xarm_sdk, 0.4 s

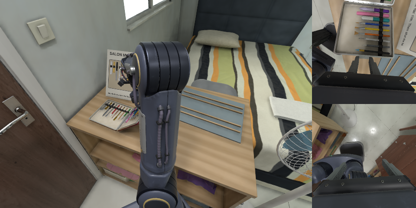R 240 -260 322, 0 0 -100, 0 -100 0, 110. L 152 537 160, 17 -18 -97, 73 68 0, 30. Base. Head 67 44. Camera 3 76 660, 28 66 -70, 92 -39 0
right.set_servo_cartesian([240.4, -259.6, 322.0, 180.0, 0.1, 0.0])
right.set_gripper_position(850)
left.set_servo_cartesian([151.6, 537.2, 159.9, 180.0, 14.2, 132.8])
left.set_gripper_position(229)
base.move(0.0, 0.0, 0.0)
head.move(67.2, 44.3)

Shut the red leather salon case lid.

right.set_servo_cartesian([240.1, -259.4, 322.1, 180.0, 0.1, 0.0])
left.set_servo_cartesian([120.3, 570.9, 194.8, 179.9, 15.1, 132.7])
left.set_gripper_position(0)
